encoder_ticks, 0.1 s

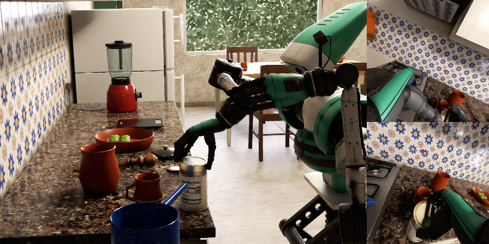R joints 119 5 -94 103 -117 94 -53, 471 123 138, 25 23 -94, 90 -43 13, 78, tips 16 1 124, 21 94 125, 4 94 125, -12 88 121, -27 90 109. L joints 30 51 52 140 83 -97 81, 354 310 353, 56 -70 -44, -82 -55 -17, 96, tips 15 12 123, 21 -106 124, 4 -106 125, -13 -107 122, -28 -104 102. Torso joints 225. Camera 596 1485 570, -7 -97 -23, -100 8 -2
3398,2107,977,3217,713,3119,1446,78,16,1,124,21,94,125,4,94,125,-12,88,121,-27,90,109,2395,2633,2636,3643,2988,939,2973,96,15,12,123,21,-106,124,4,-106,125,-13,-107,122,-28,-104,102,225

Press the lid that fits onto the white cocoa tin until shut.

3384,2119,986,3206,732,3104,1433,63,16,37,120,20,73,125,4,82,124,-13,83,121,-27,90,109,2395,2633,2637,3642,2988,939,2972,96,15,12,123,21,-106,124,4,-106,125,-13,-107,122,-28,-104,102,225
